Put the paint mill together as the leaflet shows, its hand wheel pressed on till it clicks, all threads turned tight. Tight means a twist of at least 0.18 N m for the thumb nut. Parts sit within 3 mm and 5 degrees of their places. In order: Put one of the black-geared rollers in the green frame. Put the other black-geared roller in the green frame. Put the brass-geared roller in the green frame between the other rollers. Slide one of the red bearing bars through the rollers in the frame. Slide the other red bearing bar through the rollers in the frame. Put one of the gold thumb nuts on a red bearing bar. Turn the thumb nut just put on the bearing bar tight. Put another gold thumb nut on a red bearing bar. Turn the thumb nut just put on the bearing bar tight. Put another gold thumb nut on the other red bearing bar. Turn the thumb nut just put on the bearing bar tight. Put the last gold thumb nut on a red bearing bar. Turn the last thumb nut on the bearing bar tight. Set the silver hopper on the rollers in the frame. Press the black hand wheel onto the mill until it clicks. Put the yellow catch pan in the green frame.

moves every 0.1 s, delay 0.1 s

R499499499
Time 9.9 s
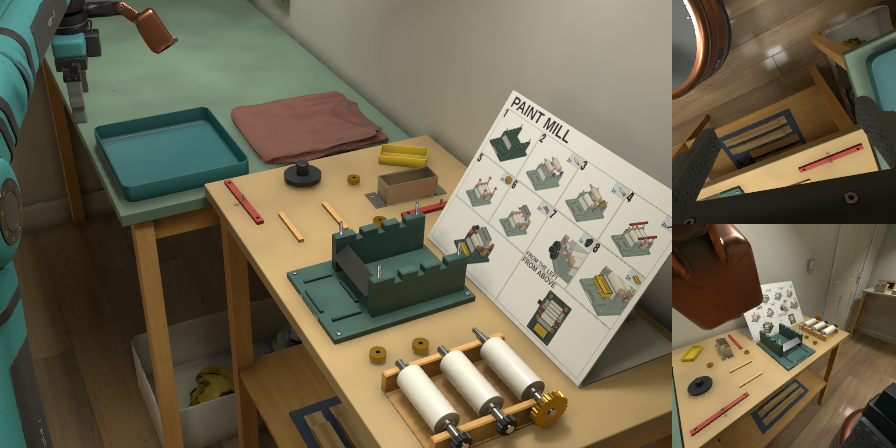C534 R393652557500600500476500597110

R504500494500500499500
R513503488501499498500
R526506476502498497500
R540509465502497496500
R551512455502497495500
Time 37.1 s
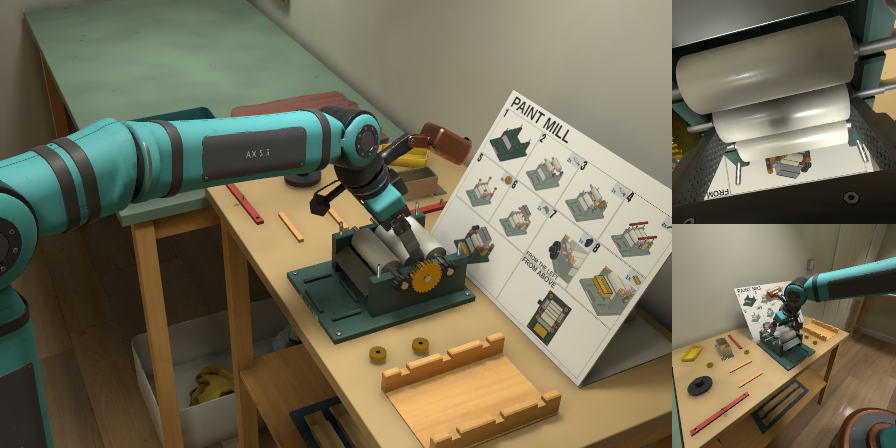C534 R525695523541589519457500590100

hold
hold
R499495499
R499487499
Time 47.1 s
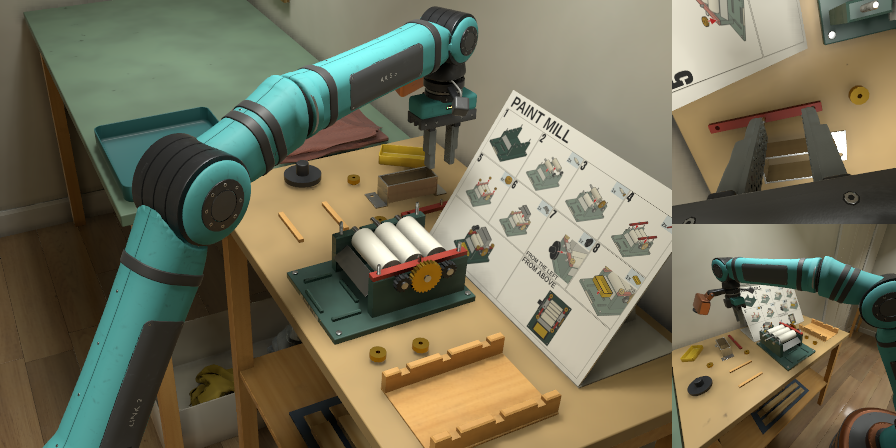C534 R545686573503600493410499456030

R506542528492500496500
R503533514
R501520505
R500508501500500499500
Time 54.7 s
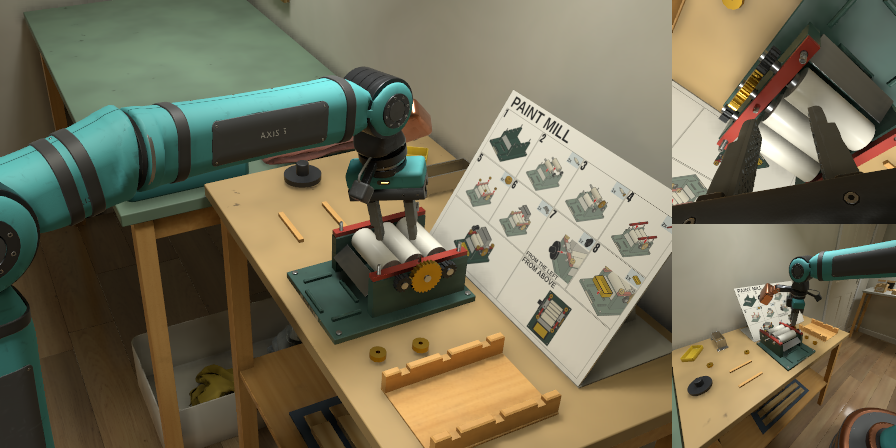C534 R522683503520597510406516531039

R510505432523537497500
R511518440522535497500
R511538451519530498500
R511555467515523499503
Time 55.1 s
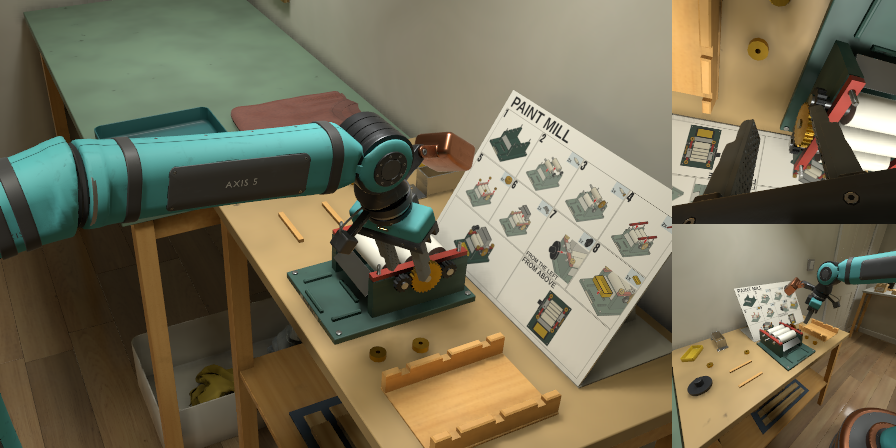C534 R525686486528593523422508563042

R510564482510515499500
R509560494506509500500
R508549501
R507538505501502500496
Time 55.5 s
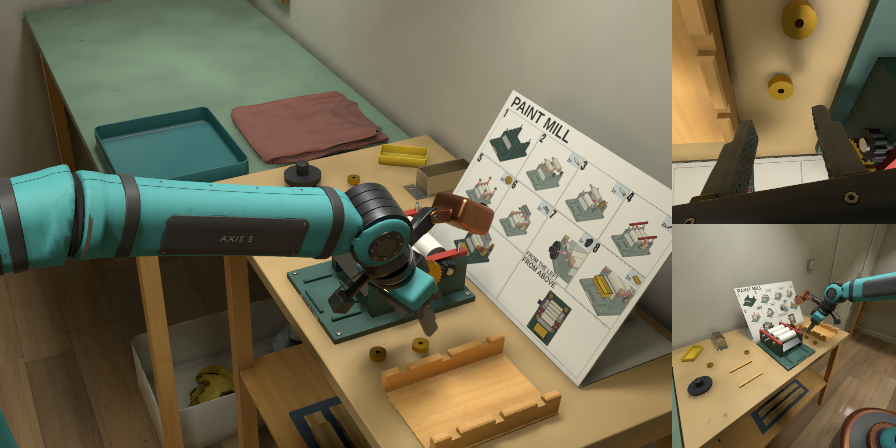C534 R529704481533590528434500575045

R508530506
R506522506
R504514504
hold
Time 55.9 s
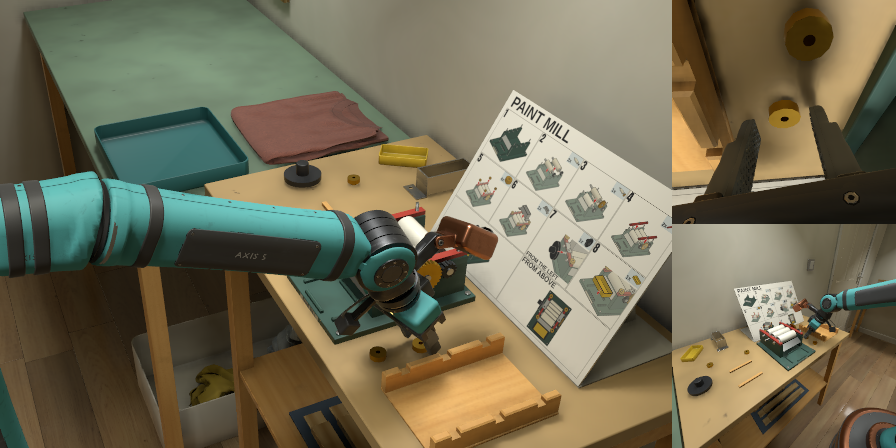C534 R531714483533590528435500576041

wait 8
R499498500
hold
hold
R499499500500500500460
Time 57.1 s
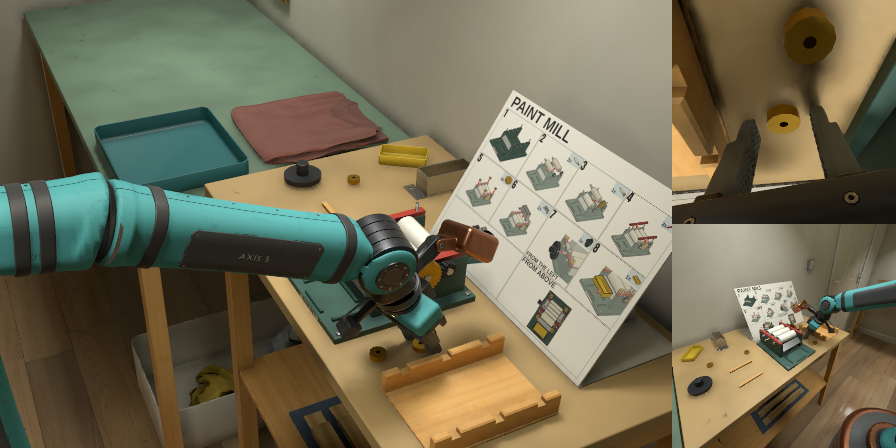C534 R532714483533590528435500576041

R499499500500500500460
R499499500500500500473
hold
R499494499
R499485499
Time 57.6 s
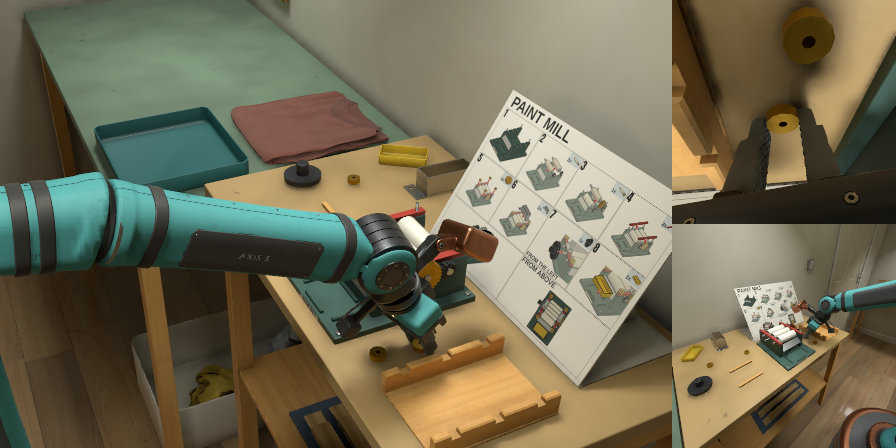C534 R531714483533590528435500576024

R499470499
R499455500
R496441503500499499500
R492433508500497500500
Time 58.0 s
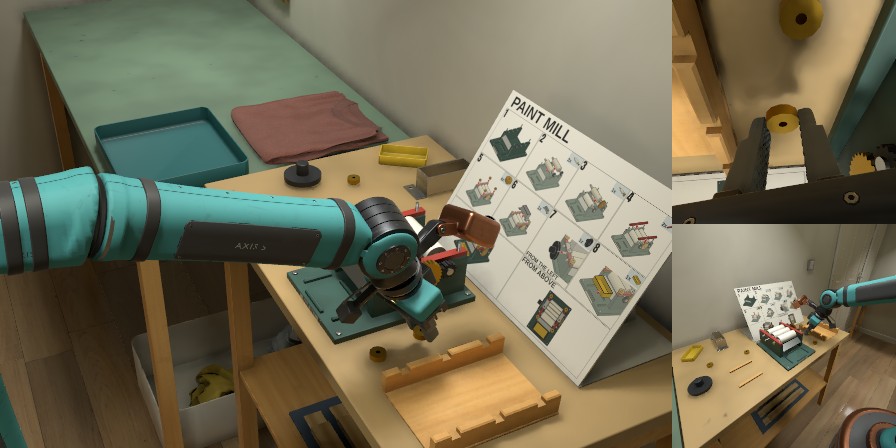C534 R531706483533590528435500576024

R482434519500495500500
R471443532500492500500
R462458543500489500500
R458471547500488500500
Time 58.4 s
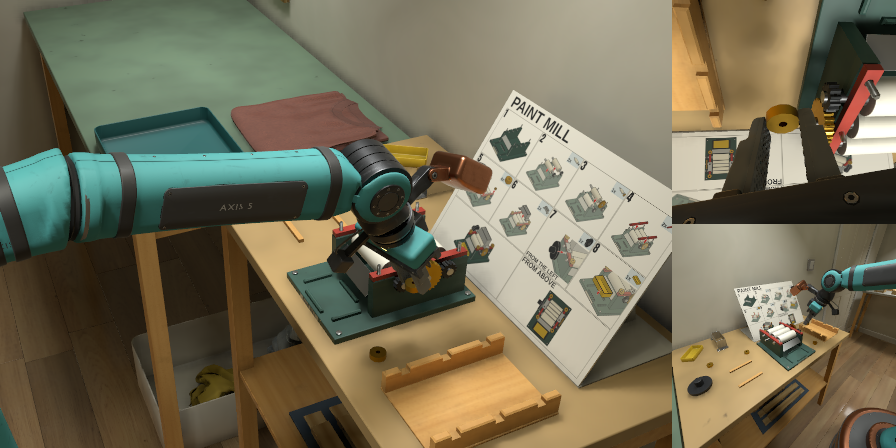C534 R526687489532590529431500573024

R463486541501489500500
R474502527
R486512514501496500500
hold
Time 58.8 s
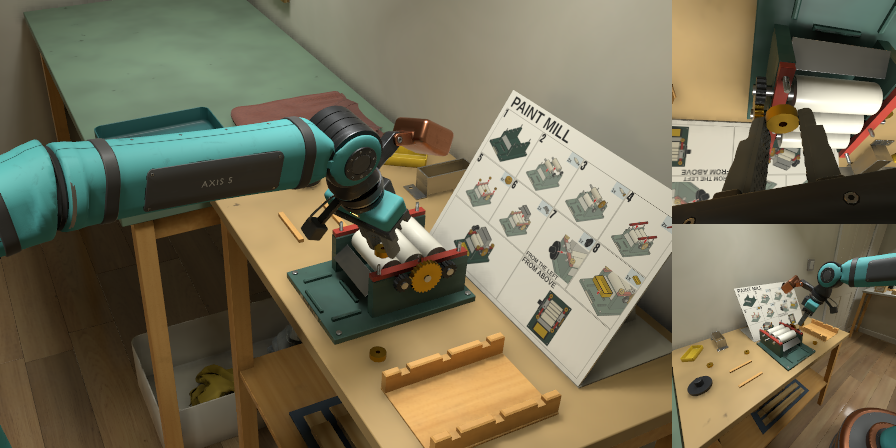C534 R516683500529590533424501565024

hold
hold
hold
hold
R499501499
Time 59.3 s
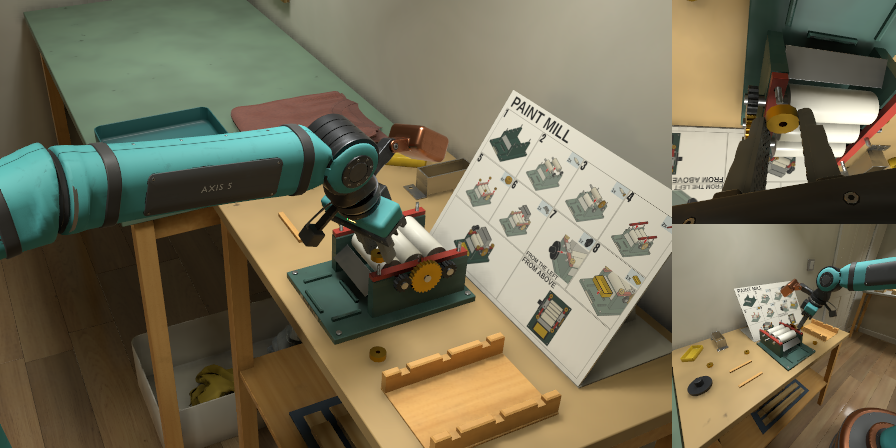C534 R515686501528590533423500564024

R500503499
R500507499
R500510499
R499509499
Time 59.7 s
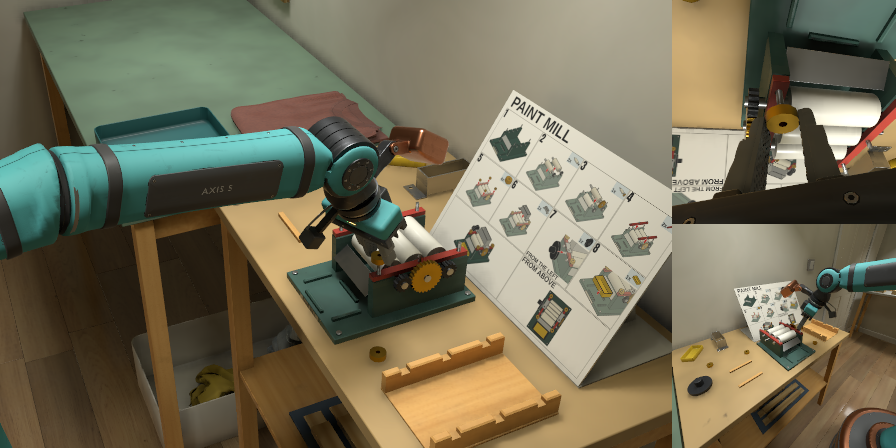C534 R516687501528590533423500564024

hold
hold
R499499500
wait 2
R499502499
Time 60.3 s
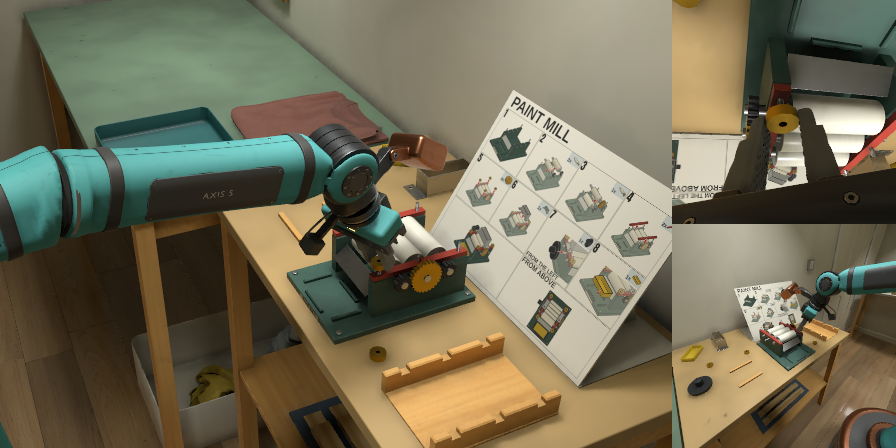C534 R515690501528590533423500564024

R499505499500500500516
R499505499
hold
hold
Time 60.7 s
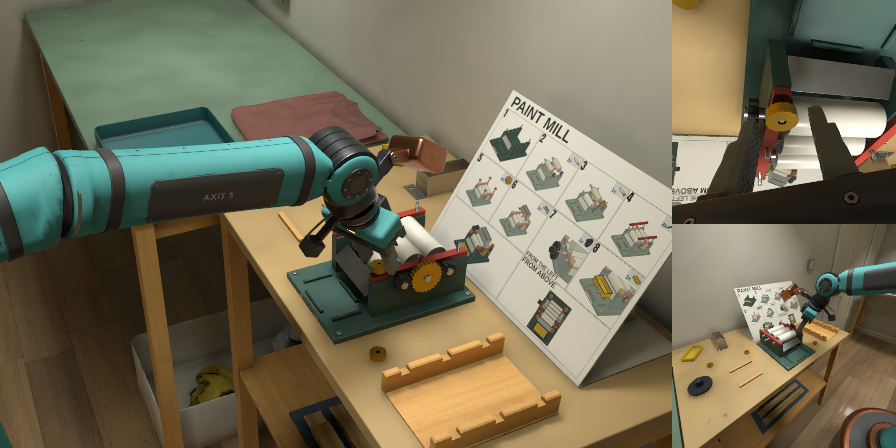C534 R515691501528590533423500564040

R499500500500497501505
R498500500497483502500
R498500500494467504500
R497500499490451505500
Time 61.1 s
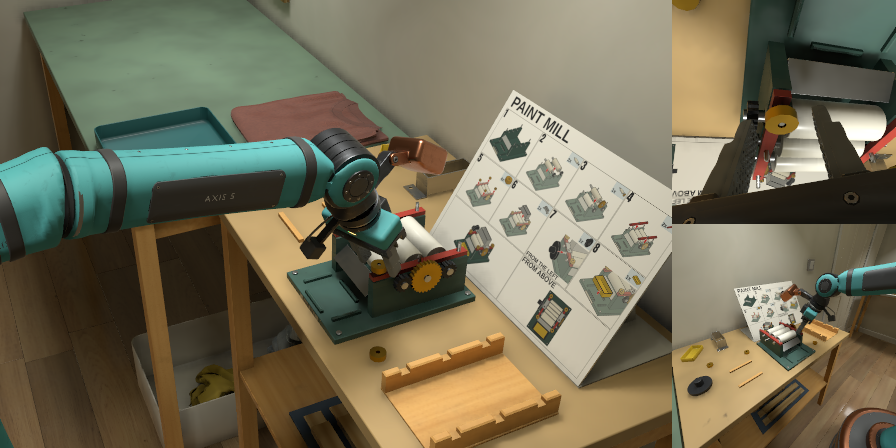C534 R515691501526590534421500562045

R497500499487438504500
R497500498485430503500
R497499498484424500500
R497499498483422497500
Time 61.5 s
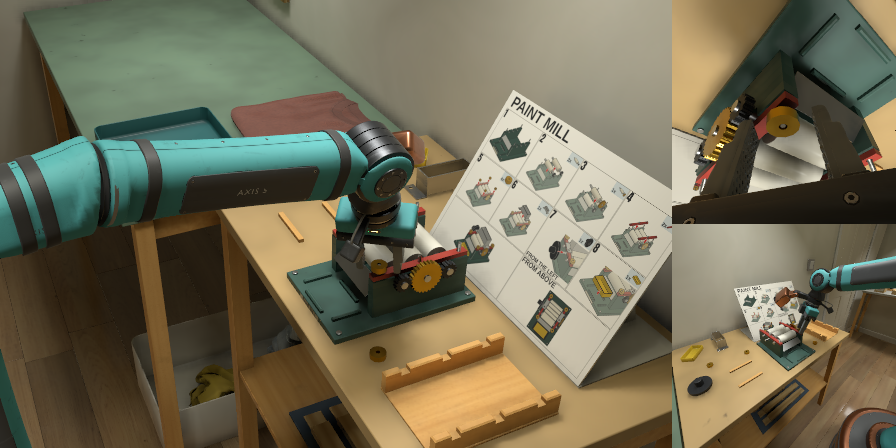C534 R515692501502596529400502501045

R498499497484422494500
R498499497485422491500
R500499497487422488500
R500498498491422488500
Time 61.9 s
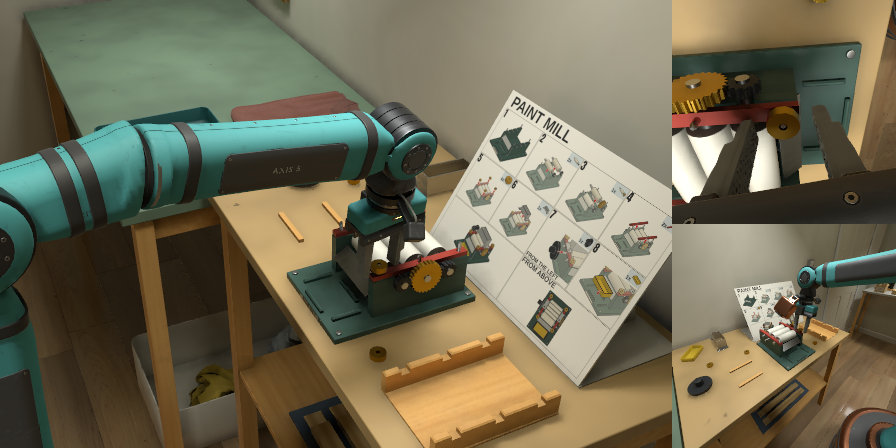C534 R514692501493599511424502435045

R500498498495422491500
R500498499498425495500
R500499499499434498500
R500499499499448499460
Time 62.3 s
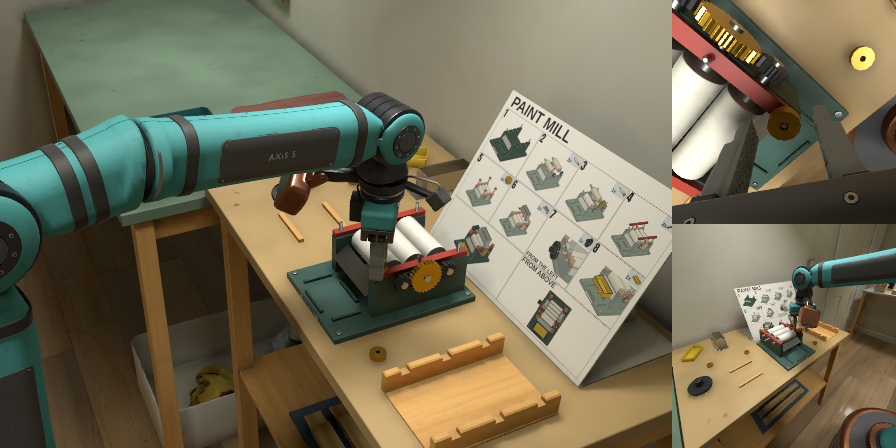C534 R514692500500600501504501400045

R499499499499467500460
R499499499500483500460
R499499500500493500490
R499499500500506500490
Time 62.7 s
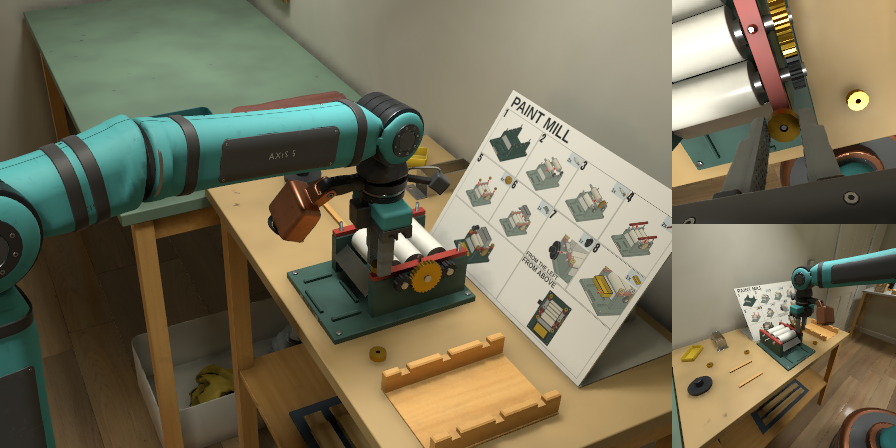C534 R515692500500600500539500408025

R499499500500528500490
R499500500500551500500
R499500500500567500500
R499500500500575500500
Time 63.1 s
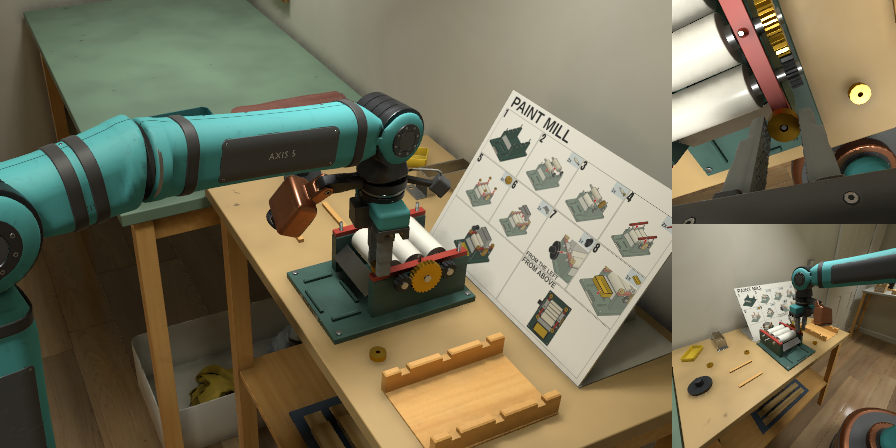C534 R515692500500600500522500402025

R499500499500577500500
R499500499500578500500
R499500499500578500500
R499500499500578500500
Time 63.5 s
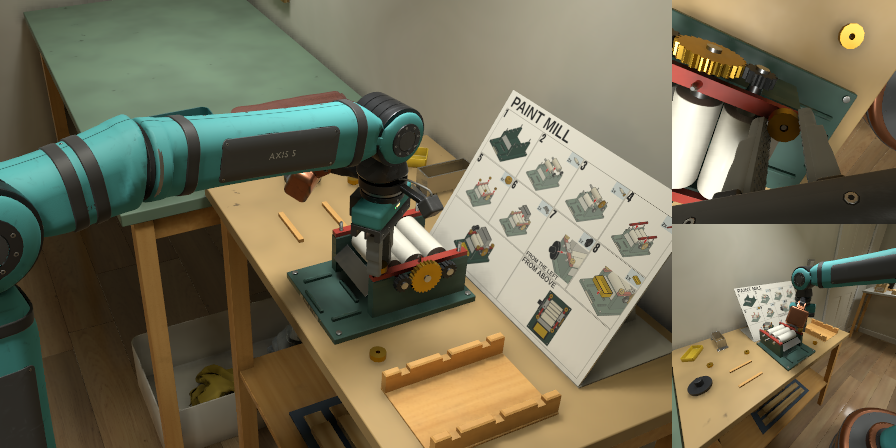C534 R515692500500600500438500421025

R499500499500578500500
R499500499500578500500
R499500499500579500500
R499500499500579499500
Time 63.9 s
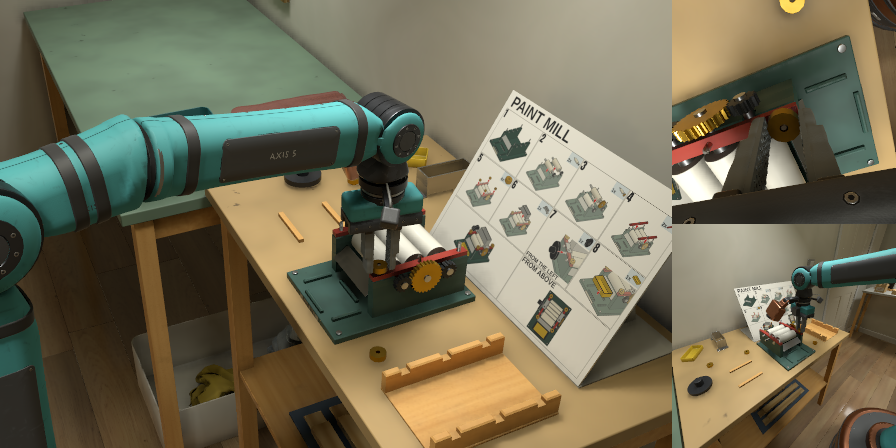C534 R515692500500600500402500480025

R499500499500579499500
R499500499500578500500
R499500499500578500500
R499500499500578500500
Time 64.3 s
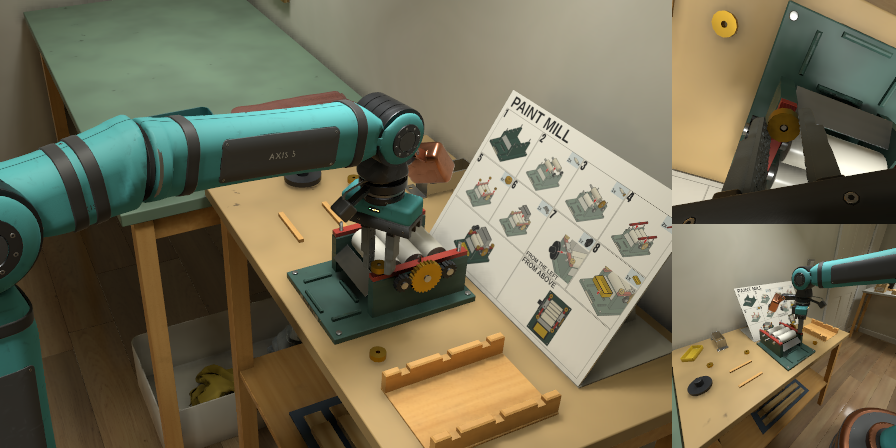C534 R515692500500600500425500566025

R498500499500578500500
R498500499500578500500
R498500499500578500500
R498500500500579500500
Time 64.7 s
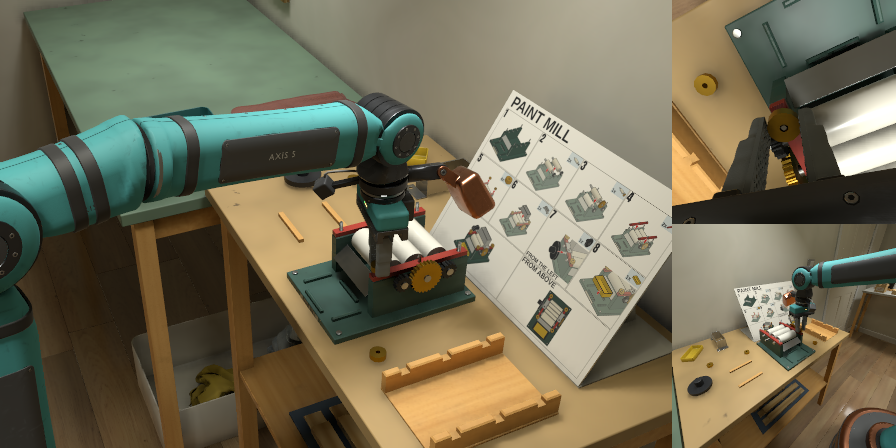C534 R515692500500600500495500600025

R498500500500579500500
R498500500500579500500
R499500500500578501500
R499500500500578501500
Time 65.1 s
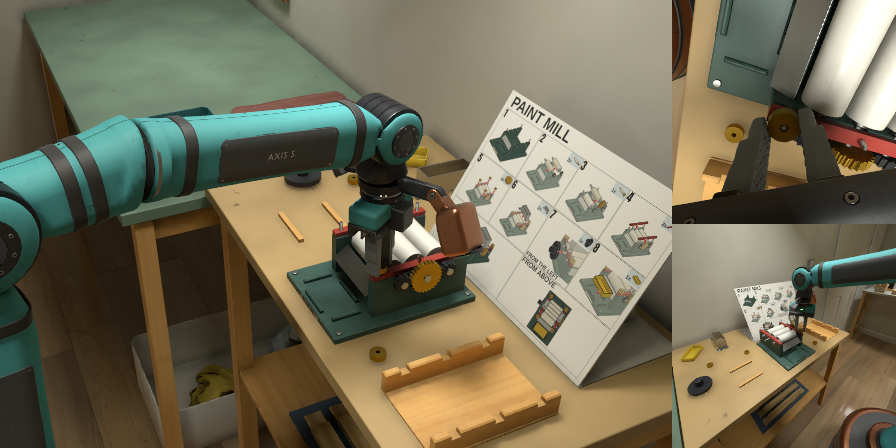C534 R515692500501600500570499572025

R499500500500578501500
R499500500500578500500
R499500500500578500500
R499500500500578500500
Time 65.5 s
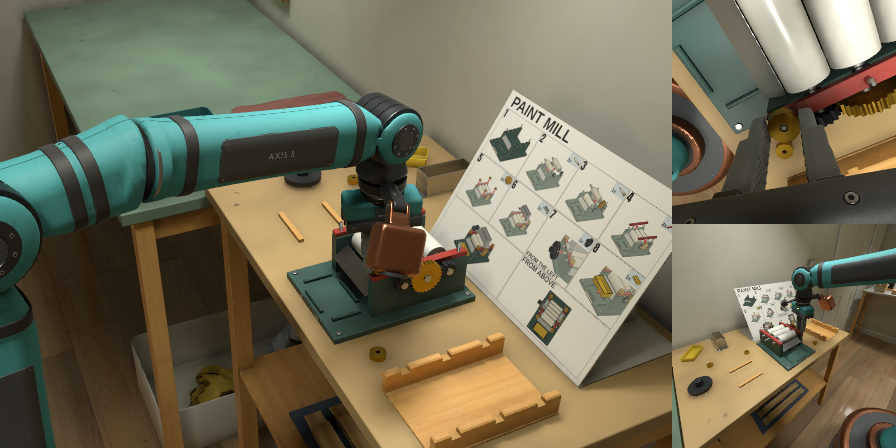C534 R515692500500600500600500509025

R499500500501562500500
R499500500501541500500
hold
hold
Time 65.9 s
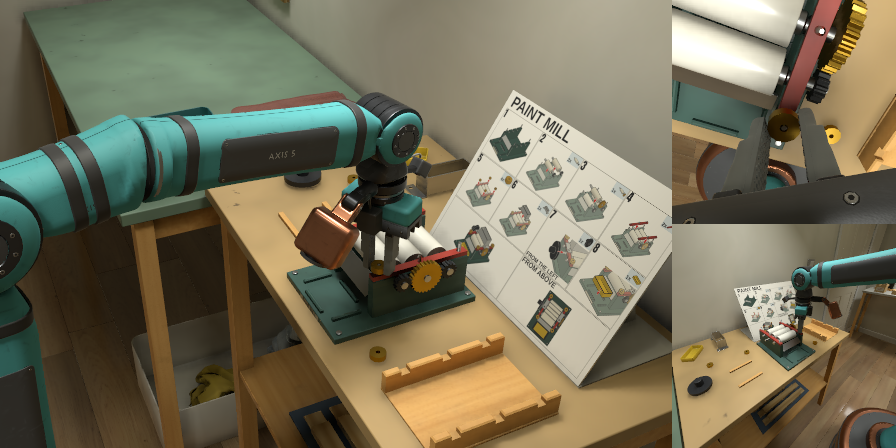C534 R515692500500600500583499444025

hold
hold
R499500500500500500510
hold
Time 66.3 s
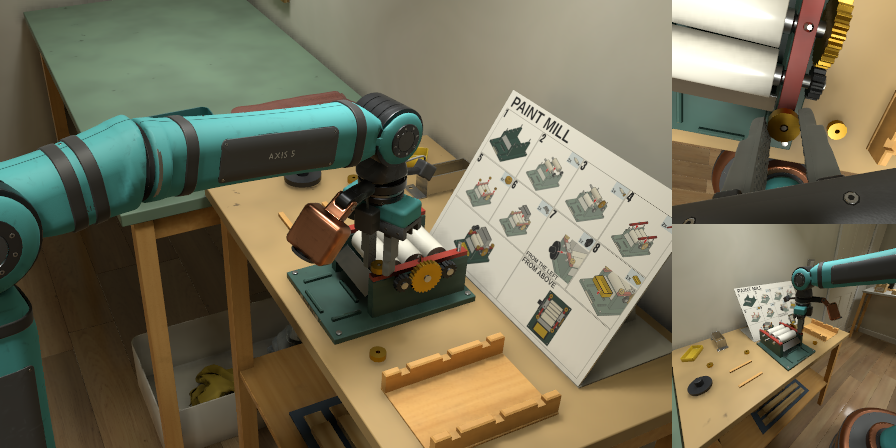C534 R515692500500600500579499438025

R499499499500499500505
R499498499501484500500
R499498499501462500500
R499498499500441500505
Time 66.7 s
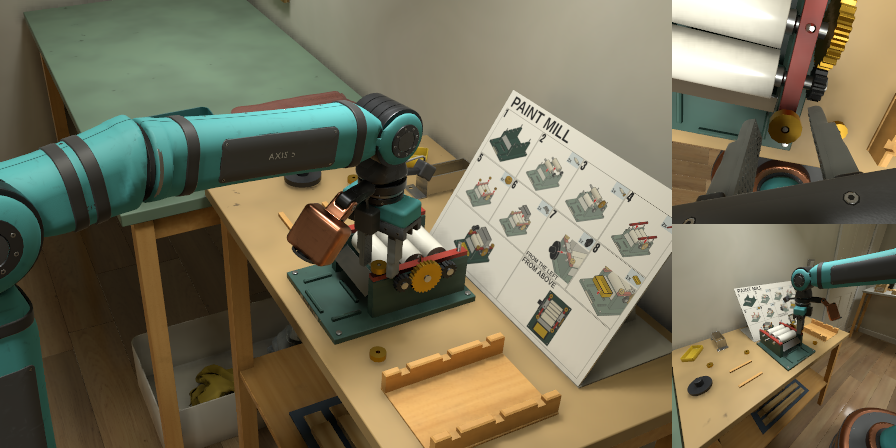C534 R515692500500600500580499440040

R499498499500429500500
R499499499500424500505
R499499499500422500500
R499499499500422500500
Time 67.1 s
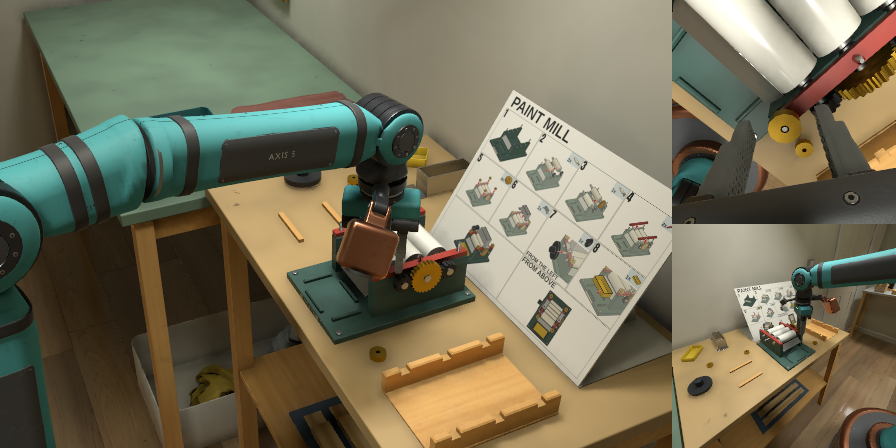C534 R515692500500600500600500501050

R499499499500422500500
R499498499500422500500
R499499499500422499500
R499498499501422499503
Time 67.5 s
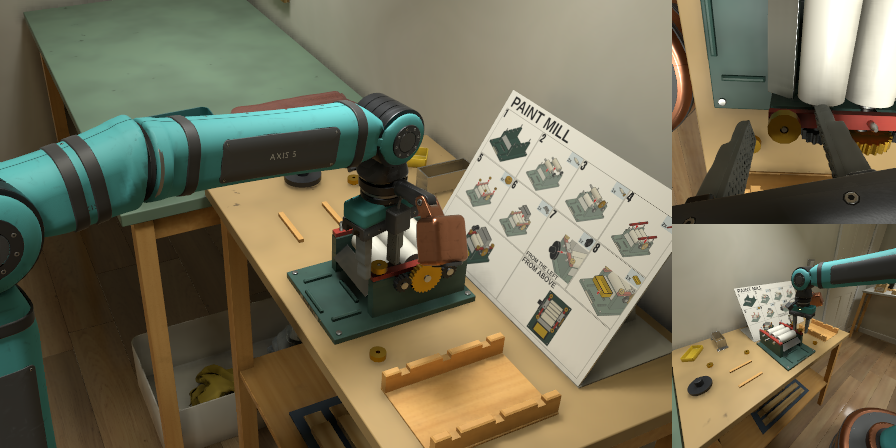C534 R514692500499600500568501573050

R499499499501422500500
R499498499501422500500
R500499499500422500500
R500499499500422500500
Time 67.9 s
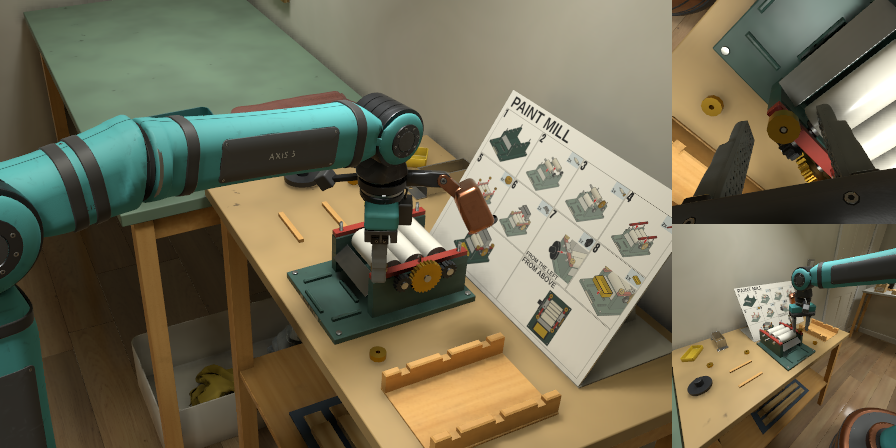C534 R514692500500600500493500600053

R499499499500422500500
R499499499501422500500
R499499499501422500500
R499498499501422500500
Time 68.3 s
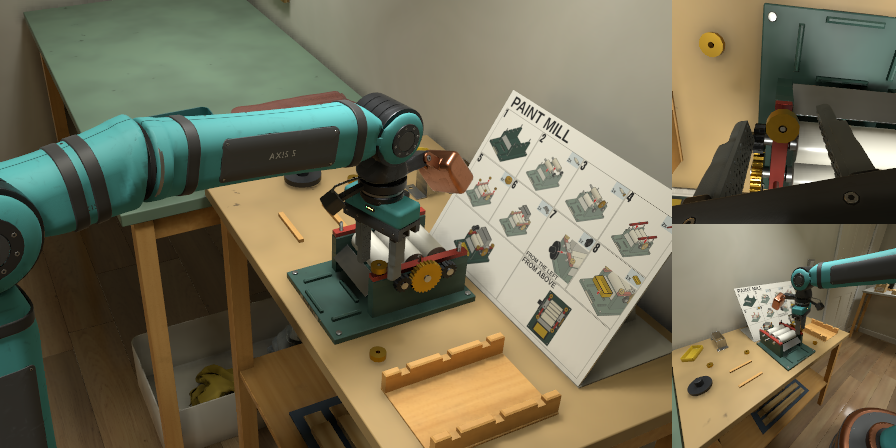C534 R514692500500600499423500564053

R499498499500422500500
R499498499500422500500
R500499499500422501500
R500499499500422501500
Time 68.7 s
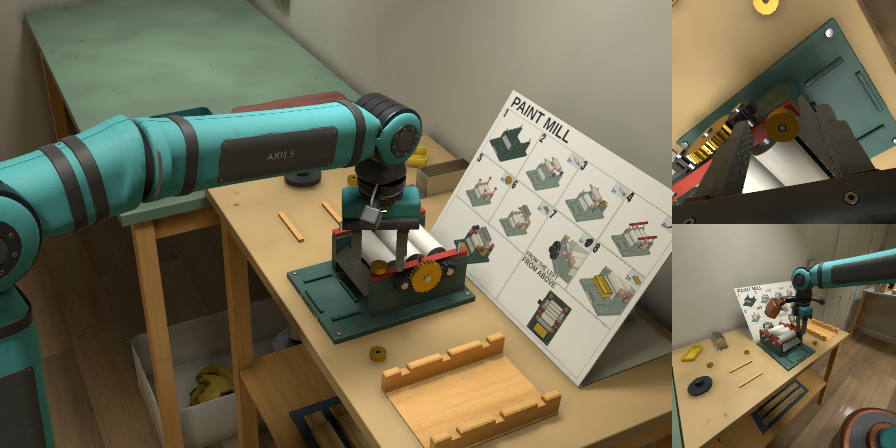C534 R514692500501600500401501488053

R500499499500422501500
R499499499500433500500
R499499499500451500500
R499499499500471500460
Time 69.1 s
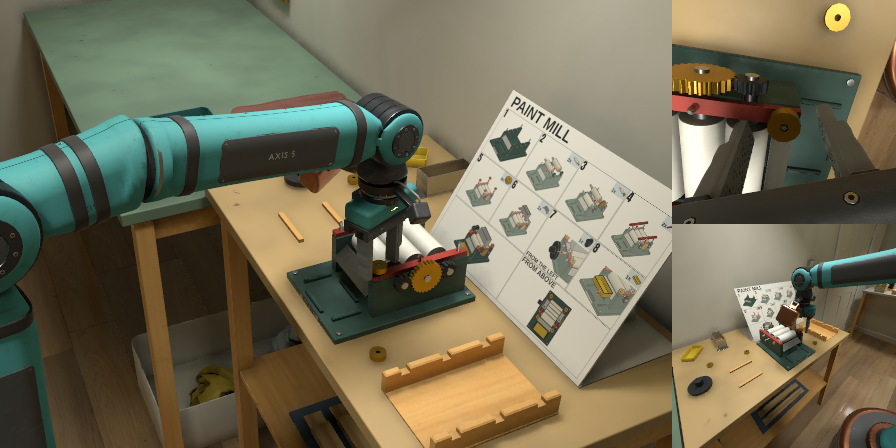C534 R515692500500600500440500420053

R499499499500486500460
R500499499500495500460
R499498499500499500476
hold
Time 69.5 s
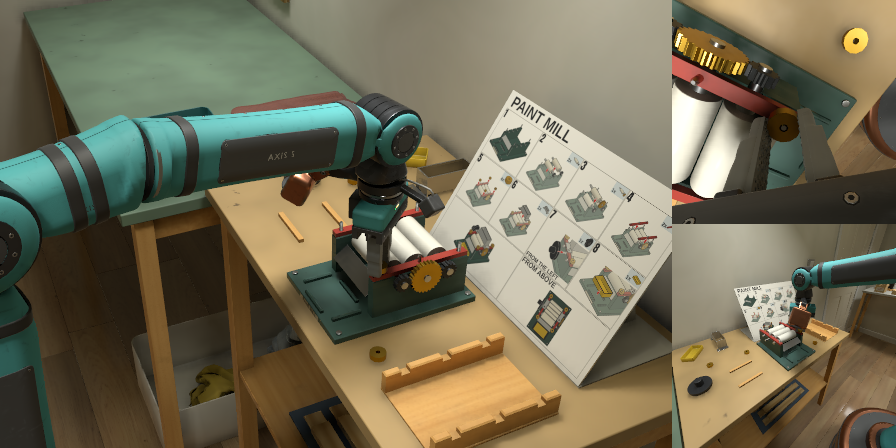C534 R514692500500600500462500408023

hold
R499498499500512500500
R499499499500534500500
R499499499500555500500
R499499499500569500500
